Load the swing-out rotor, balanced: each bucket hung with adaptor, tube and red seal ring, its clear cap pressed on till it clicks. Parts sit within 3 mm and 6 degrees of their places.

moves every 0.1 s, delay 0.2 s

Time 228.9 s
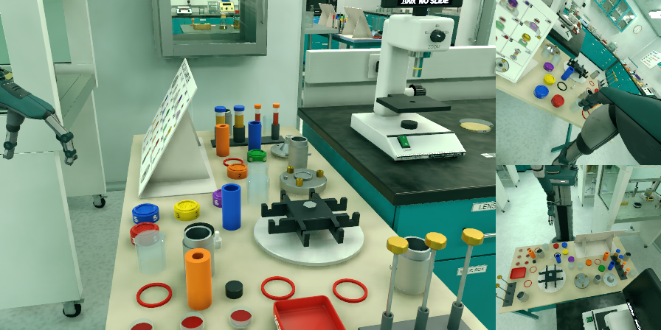C522 R407570436500600501600500491096t515488623i521606624m504606625e419440431

hold
B505500501
B516500505
B532500511
B546501515
B555501518
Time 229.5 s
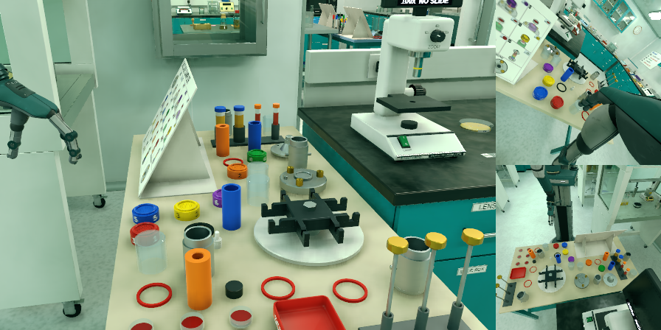C522 R410570436500600501600500492096t515488623i521606624m504606625e422440431

B558501519
B556501518
B549501516
B537500511
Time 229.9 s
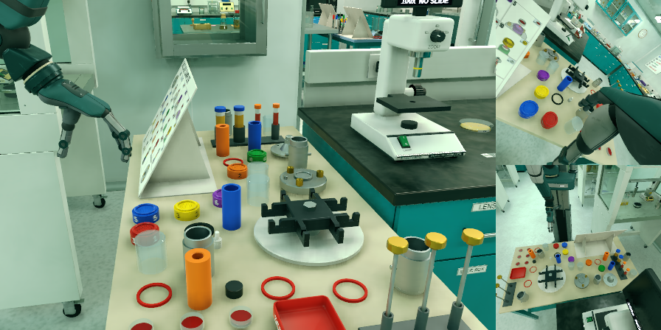C522 R433570439500600501600500497096t515488623i521606624m504606625e443440434

B521500506
hold
hold
hold
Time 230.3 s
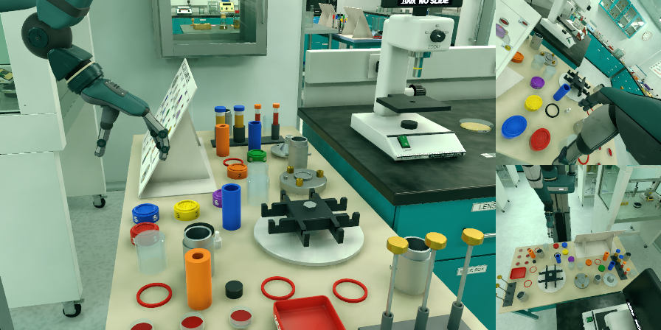C522 R447570441500600501600500500096t515488623i521606624m504606625e459440437

hold
hold
R508496500
R516491500
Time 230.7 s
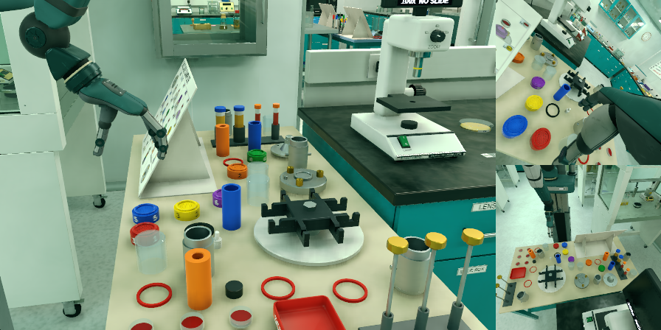C522 R446570441500600501600500500096t515488623i521606624m504606625e459440438

R530484500
R540477500
R544471500
R543467500
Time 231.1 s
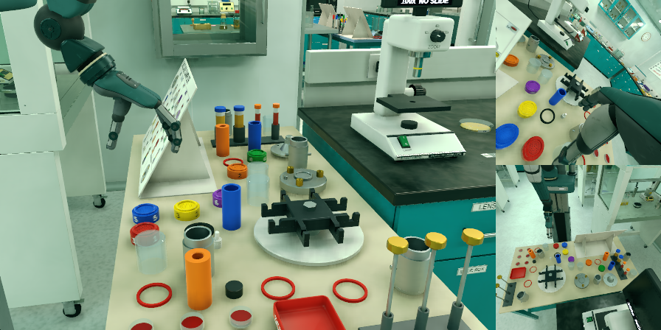C522 R457564441500600501600500500096t515488623i521606624m504606625e454427437

R541464500
R539461500
R536459498
R534457495500501500500
